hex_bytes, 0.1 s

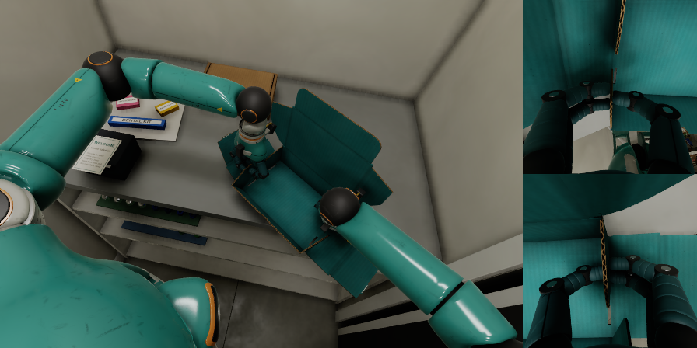R 242 652 289, 28 92 28, 69 1 -73, 0, tips 0 -10 128, 12 5 128, -12 5 132. L 11 608 412, -1 100 0, 70 0 -72, 0, tips 0 10 129, 12 -6 130, -12 -5 130. Base. Camera 667, 6 83 55, 100 -7 0

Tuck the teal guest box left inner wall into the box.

7FC8088007FF8107FFFFF80080080080080080080080080082F803842800800800FFF80080080080080E80C800811800800800800
